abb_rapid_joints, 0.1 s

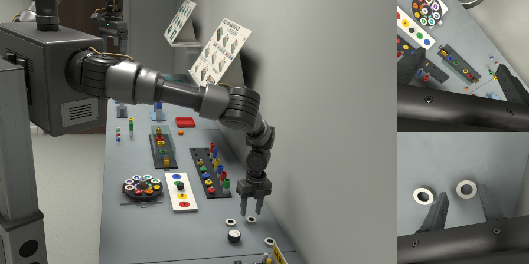R joints 82 54 -121 77 -51 3 -129, 491 -515 45, 0 0 -100, 90 -44 0, 47. L joints 138 12 -85 125 -69 45 -146, 313 51 503, 0 0 -100, 0 100 0, 110. Torso joints 888. Base. Camera -480 -1149 808, 67 63 -39, 70 -71 7
T_ROB_R: MoveAbsJ [81.7,54.5,-121.5,77.1,-51.4,3.4,-128.6], vmax, fine, tool0;
T_ROB_R: g_MoveTo 46.9;
T_ROB_L: MoveAbsJ [137.5,11.9,-85.5,125.4,-69.2,44.9,-145.8], vmax, fine, tool0;
T_ROB_L: g_MoveTo 110.0;
Set_torso [888.2];
Set_base [0.0,0.0,0.0];

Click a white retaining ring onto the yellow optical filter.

T_ROB_R: MoveAbsJ [80.8,54.2,-121.6,75.1,-50.2,3.9,-129.5], vmax, fine, tool0;
T_ROB_L: MoveAbsJ [137.5,11.9,-85.4,125.5,-69.1,44.9,-145.7], vmax, fine, tool0;
Set_base [0.1,0.0,0.0];
